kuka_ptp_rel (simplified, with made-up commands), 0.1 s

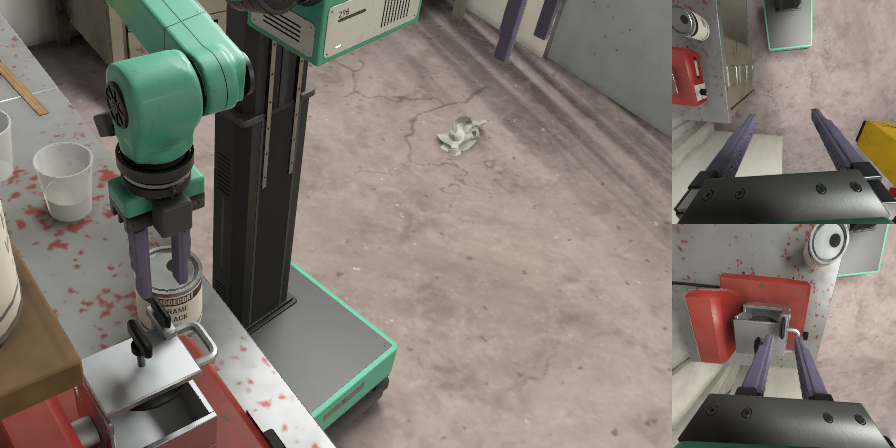R joints 19 116 -26 90 115 -86 -1, 327 -567 1097, 0 1 -100, 19 98 1, 30. L joints 140 -6 -102 61 141 -100 67, 415 -80 1261, 0 0 -100, 0 100 0, 80. Torso joints 812. Camera 795 -903 1710, -45 59 -67, 72 68 12

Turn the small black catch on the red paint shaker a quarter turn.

R: PTP_REL {A1 -0.14, A2 -0.56, A3 -1.29, A4 0.72, A5 -0.73, A6 1.57, A7 0.41}
L: PTP_REL {A1 0.02, A2 0.08, A3 -0.01, A4 0.10, A5 0.01, A6 0.04, A7 0.00}
